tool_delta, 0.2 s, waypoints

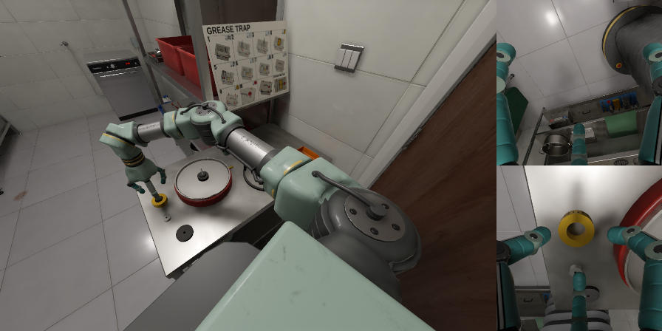R -361 518 389, 1 100 0, 99 -1 13, 72, tips 0 -44 147, 38 22 147, -38 22 146. L -501 329 -62, 0 100 0, 69 0 73, 142, tips 0 82 147, 71 -41 147, -71 -41 147. Base. Head -47 45. Camera 599, 0 70 71, 100 0 0

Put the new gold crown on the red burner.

R499493517501501500501t500500500i500500500m500500500 L500501500500500500500 B500500500 E500500
